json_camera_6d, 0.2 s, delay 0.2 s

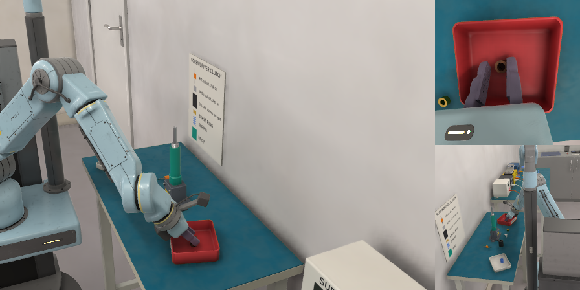R -57 225 1059, 57 63 53, 33 41 -85, 26. Base. Camera 669, 3 -91 -41
{"arm": {"position": [-0.057, 0.225, 1.059], "rotation": [0.755, -0.656, -0.023, 0.331, 0.411, -0.850], "gripper": 0.026}, "base": [0.000, 0.000, 0.000]}

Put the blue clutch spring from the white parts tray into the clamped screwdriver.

{"arm": {"position": [-0.058, 0.205, 1.052], "rotation": [0.751, -0.660, -0.018, 0.339, 0.409, -0.847], "gripper": 0.026}, "base": [0.000, 0.000, 0.000]}
